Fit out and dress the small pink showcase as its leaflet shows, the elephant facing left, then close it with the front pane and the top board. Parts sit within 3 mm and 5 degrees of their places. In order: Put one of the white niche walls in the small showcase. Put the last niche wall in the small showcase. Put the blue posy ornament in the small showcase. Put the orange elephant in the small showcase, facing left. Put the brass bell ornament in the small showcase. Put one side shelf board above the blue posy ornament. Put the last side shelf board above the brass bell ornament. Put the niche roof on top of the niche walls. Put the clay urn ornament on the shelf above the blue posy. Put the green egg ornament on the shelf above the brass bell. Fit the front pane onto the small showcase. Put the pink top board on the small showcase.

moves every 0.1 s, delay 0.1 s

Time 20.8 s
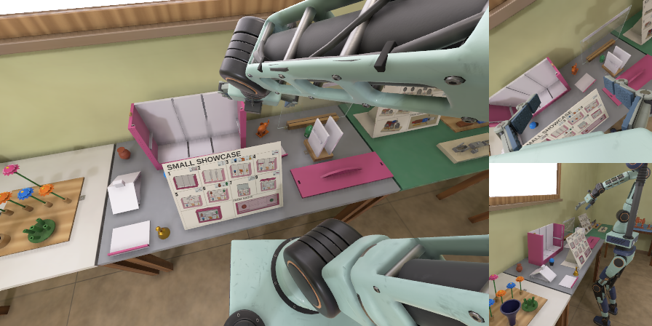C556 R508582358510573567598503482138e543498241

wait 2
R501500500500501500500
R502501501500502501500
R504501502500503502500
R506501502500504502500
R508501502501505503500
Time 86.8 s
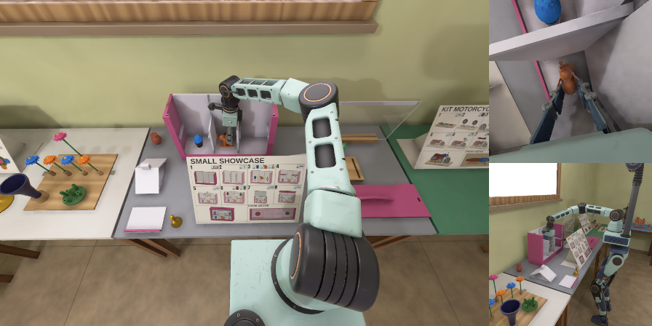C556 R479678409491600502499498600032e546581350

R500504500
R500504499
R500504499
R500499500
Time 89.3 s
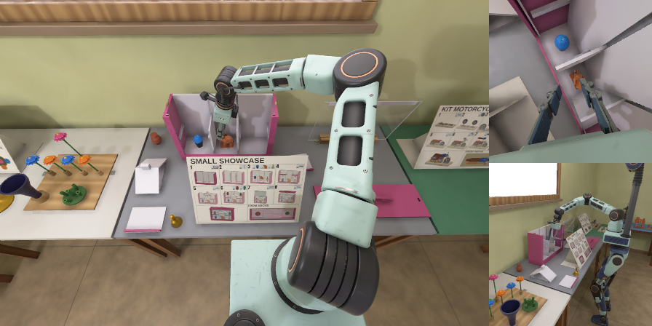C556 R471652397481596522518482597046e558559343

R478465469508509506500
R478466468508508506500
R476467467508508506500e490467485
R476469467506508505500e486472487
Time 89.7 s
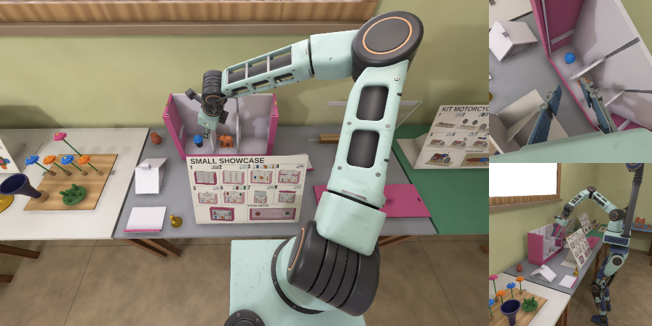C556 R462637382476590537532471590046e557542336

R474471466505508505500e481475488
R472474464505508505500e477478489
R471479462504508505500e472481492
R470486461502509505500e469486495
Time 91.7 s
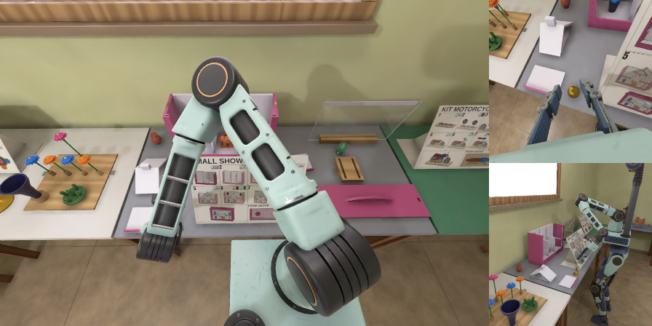C556 R431667307470581551586500552046e487558335

R500501499
hold
hold
hold
R499509502500501500497
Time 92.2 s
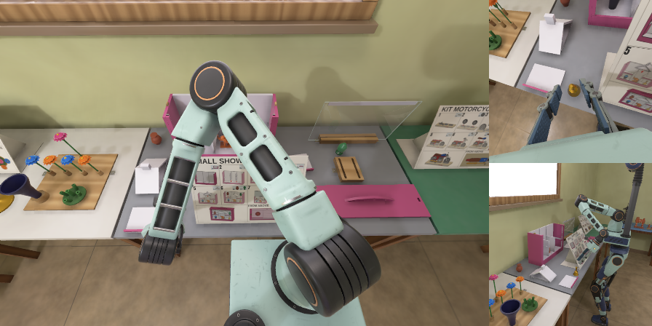C556 R431667307470581551586500551046e486560335

R497518504500501500497
R495522505
R496521505
R497520505
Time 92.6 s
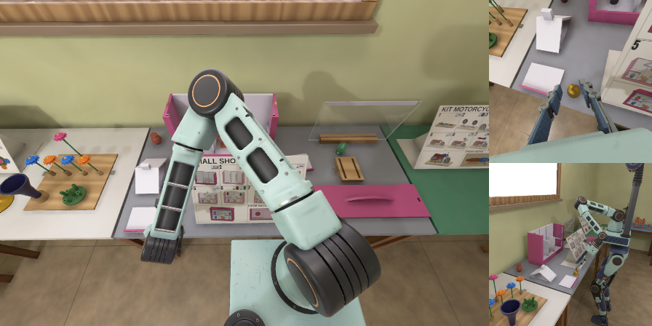C556 R430674308470581551586500550043e484565335

R497519505
R497515504e500514503
R497512503
R499507502
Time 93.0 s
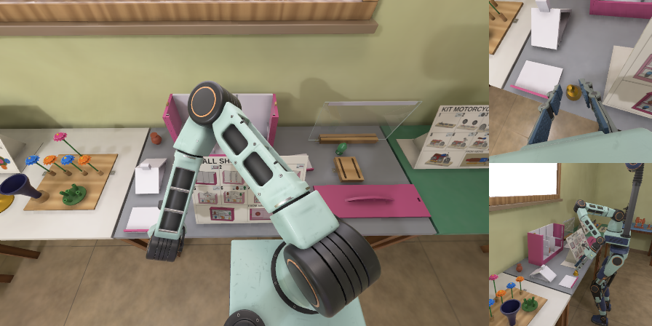C556 R428682310470581551586500551043e483571336

hold
hold
hold
hold
R500500500500499500467
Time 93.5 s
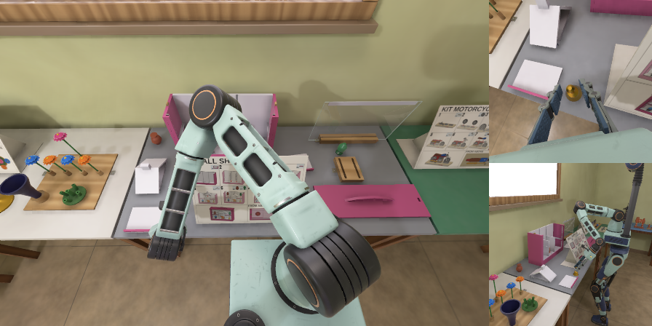C556 R428684311470581551586500551043e483573336

hold
R500500500500500500500
hold
hold
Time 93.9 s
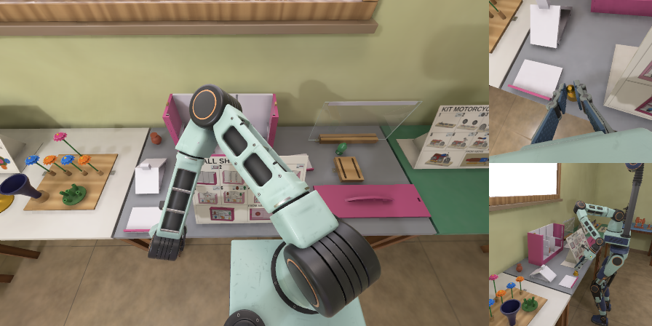C556 R428684311470581551586500551016e483573336

hold
hold
hold
R500496500
R500490500
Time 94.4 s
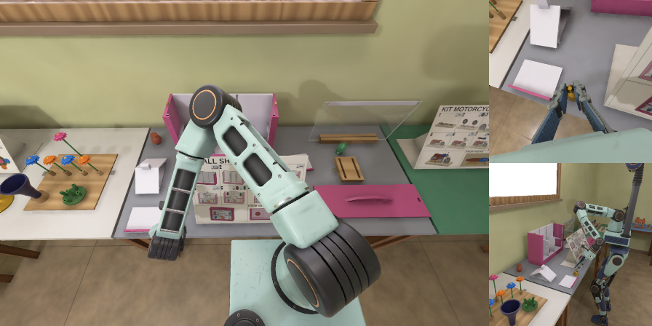C556 R428684311470581551586500551016e483573336

R500484501
R500480500
R500480500
R500483500
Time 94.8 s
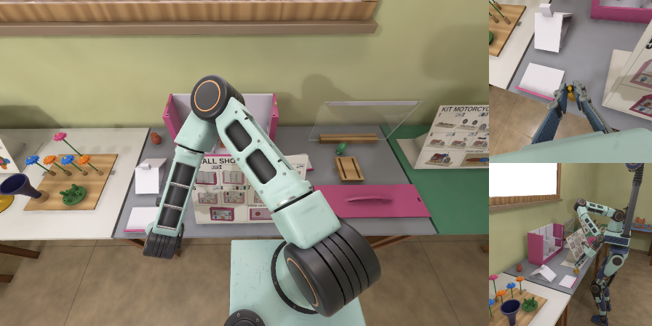C556 R428676311470581551586500551016e485568336

R500489500
hold
hold
hold
R500488501500502500500
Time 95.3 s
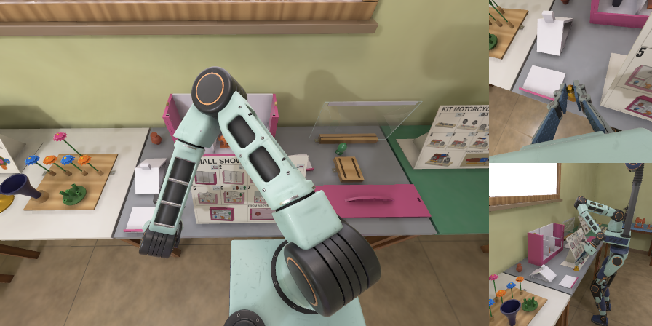C556 R428672311470581551586500551016e486564336

R502475502500504500500
R506462504500507500500
R509454507500509500500
R513450511500510500500e526465498
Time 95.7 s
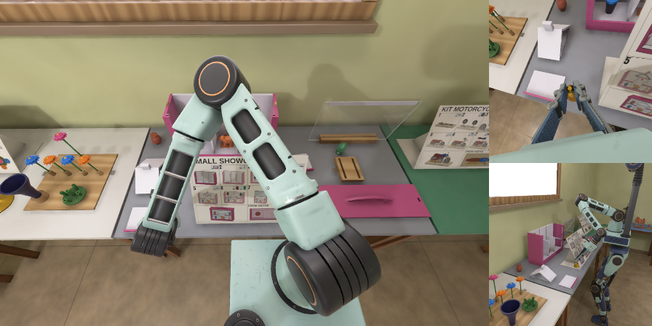C556 R429663312473581552589500546016e489556335

R516449514500511500500e530466497
R519451516500511500500e532466495
R521451518501512500500e535467494
R524453520501512500500e538470493
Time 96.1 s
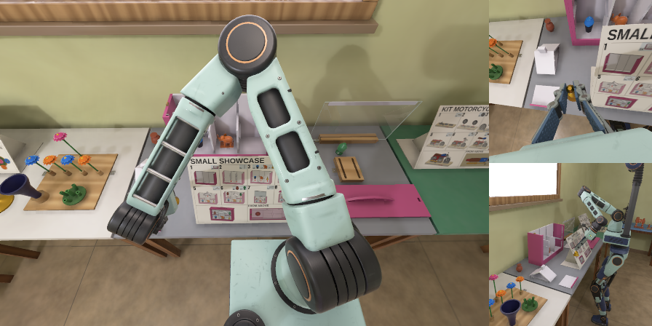C556 R436641317481581555595501532016e503541334

R526456522500512499500e540474492
R528459525500513499500e541478492
R531462527501513500500e542482492
R534467530501513500500e543486492
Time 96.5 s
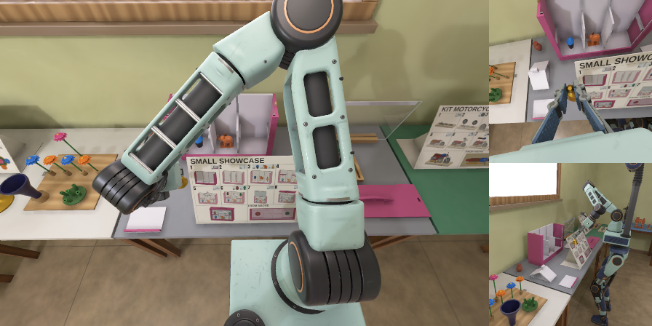C556 R447621327492581558599500514016e521529331

R537473533501513500500e542491492
R538482536501512499500e541496494
R539489538501511499500e539500495
R538499538500510500500e536505497
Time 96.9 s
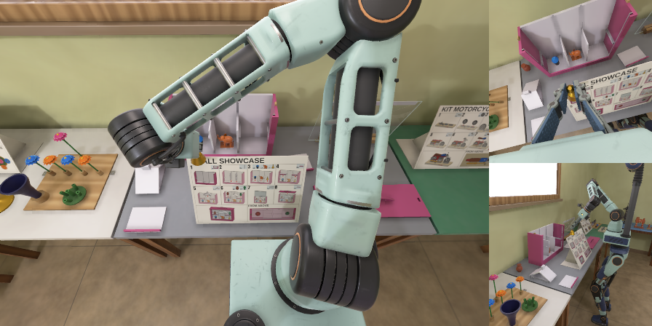C556 R463609341502581559600500496016e541525328

R538507539500509500500e533509499
R536516539501507500500e529512501
R533522538501506500500e525514503
R530528536501504500500e521516504
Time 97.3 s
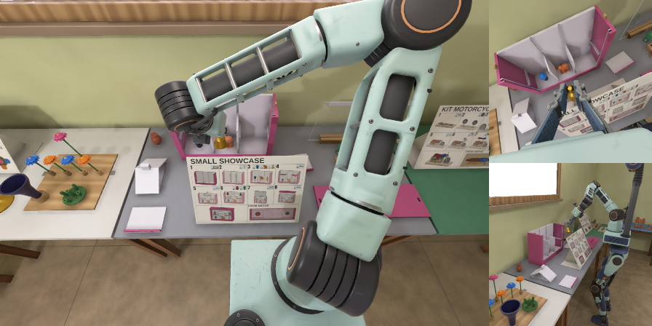C556 R479612358510581557598500482016e556529327

R528531535501503500500e519518506
R526534533500502500500e516521507
R524536532500502500500e514522508
R522538532e513524509
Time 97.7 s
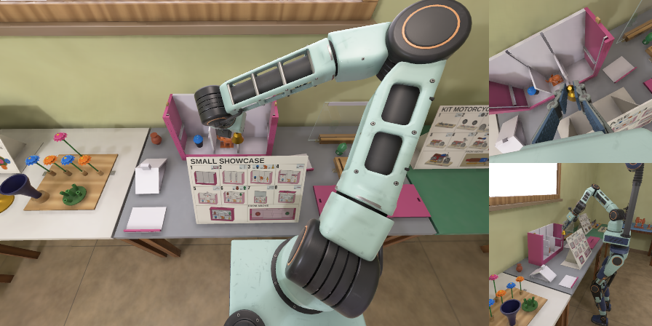C556 R492626374514581557597500477016e565537330

R520539531e511526510
R519541531500501500500e508528511
R517543531e506530512
R514544529e503531512
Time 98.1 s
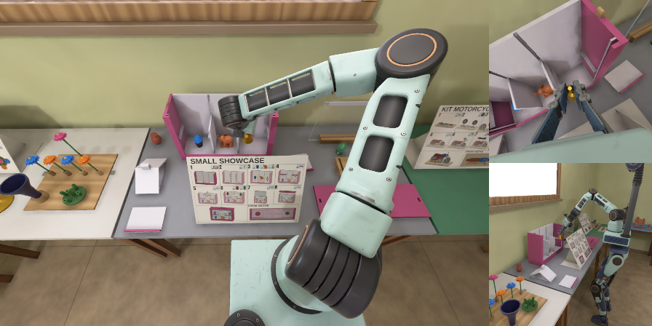C556 R503645390515581556597500474016e570552335

R513544527e502531511
R510544526e499532511
R506541523e497529510
R502532517e496524508
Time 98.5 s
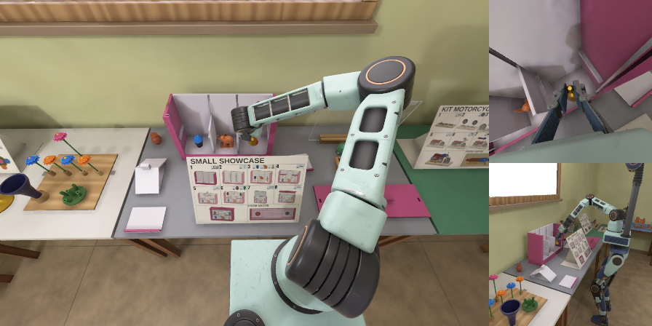C556 R508665402515581556596500474016e570565340

R500521511
R499511505
hold
hold
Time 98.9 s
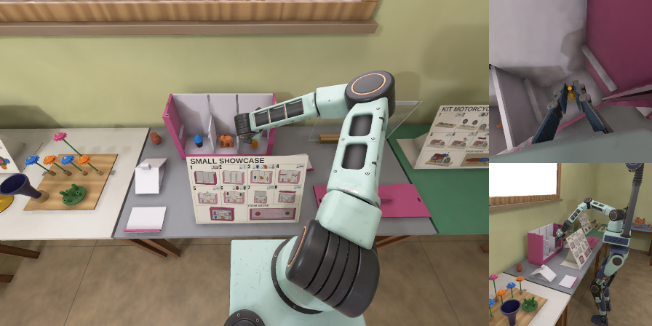C556 R509673407515581557597500474016e569570341

hold
hold
R499501501
R499503502501500500500
R499504503
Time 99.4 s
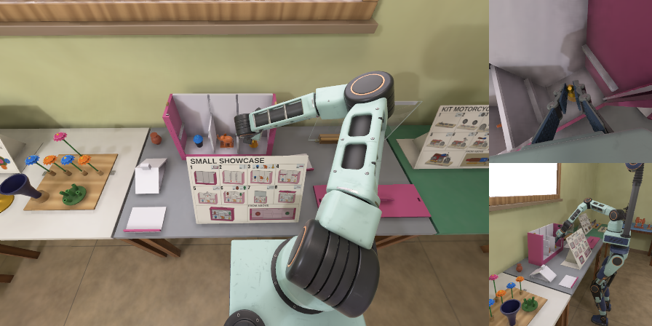C556 R509673407515581557597500474016e569570342

R499504503501499499500
R499505502
R500505500500500500500
R500505500
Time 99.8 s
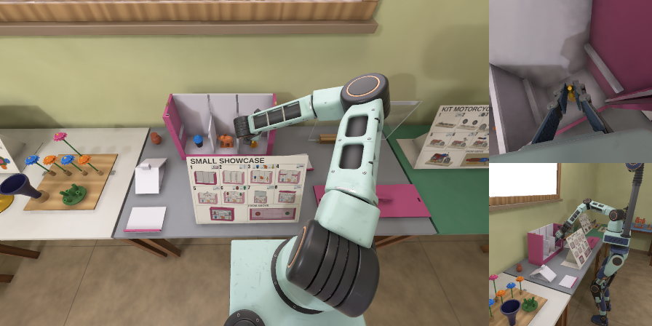C556 R508675408515580558597500475016e568572342

R500504500
R500504500
R500500500
hold
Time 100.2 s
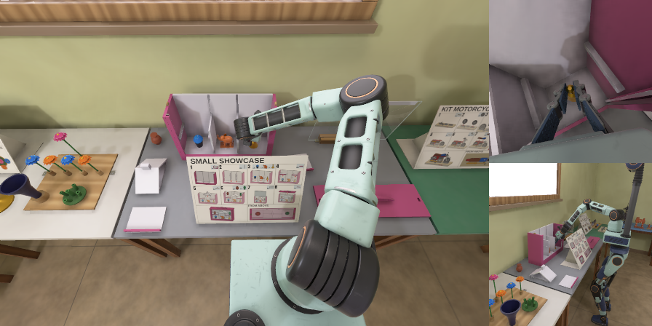C556 R508676408515580558597500475016e568573343

hold
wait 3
R500500499500500500516
hold
hold
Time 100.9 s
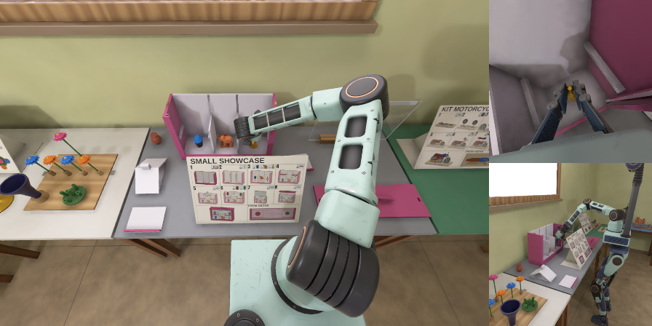C556 R508676408515580558597500475017e568572343

hold
R499497499
R498490495
R498482491
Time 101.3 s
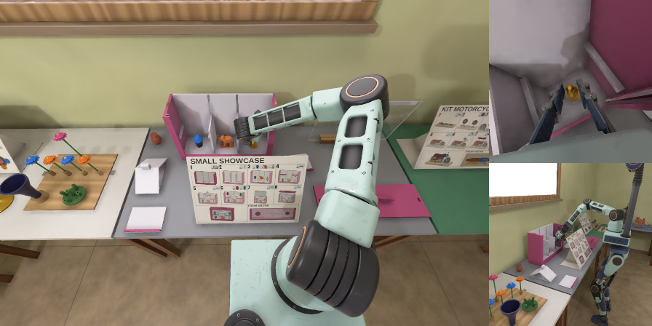C556 R508676408515580558597500475032e568572343

R497474488500498500500
R496467486500495500500
R495463483500490500500e515471484
R493459480500485500500
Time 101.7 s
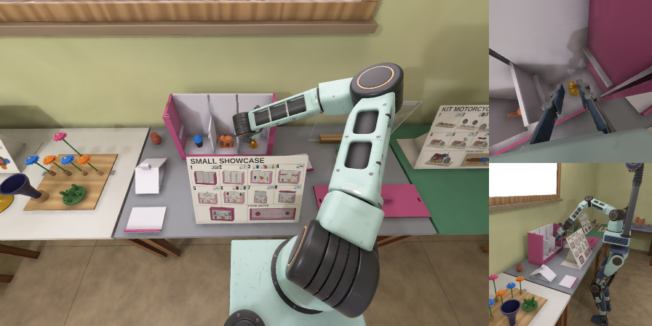C556 R507665403513580558598500479032e570563339

R492456478500483500500
R490455477500483500500
R487454477500483500500e513463469
R483455476499484500500e510465469
